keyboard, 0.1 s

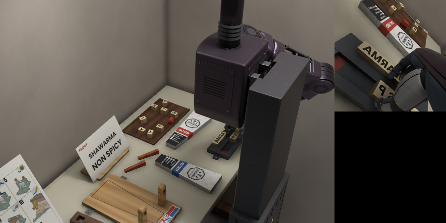R 268 1102 1351, -2 100 -2, -85 0 52, 24, tips 13 14 104, 12 64 105, 5 37 55, -8 34 49, -18 34 44. Base. Camera 1151, 0 59 81, 100 1 0

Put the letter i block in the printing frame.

> a15 r4 w6 q2 z2 middle 0 0 2 little 1 -1 1
